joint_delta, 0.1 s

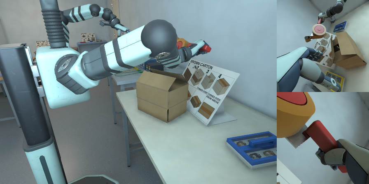R joints 129 50 39 112 -18 64 -76, 648 -254 1149, 88 -13 -47, 46 -6 89, 0, tips 30 52 87, 16 27 67, 5 27 61, -7 26 63. L joints 170 48 37 110 35 -40 -61, 446 184 1186, 7 -9 -99, -63 77 -12, 81, tips 13 10 103, 18 -89 104, 3 -89 105, -11 -90 102. Torso joints 705. Base. Camera -5 -772 1282, 44 81 -38, 87 -50 -5

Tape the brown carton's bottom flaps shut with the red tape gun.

R497505509502510501510500t498502498i501509475m500512485r500510475 L501501500501500500500500t500500500i500500500m500500500r500500500 B506483563
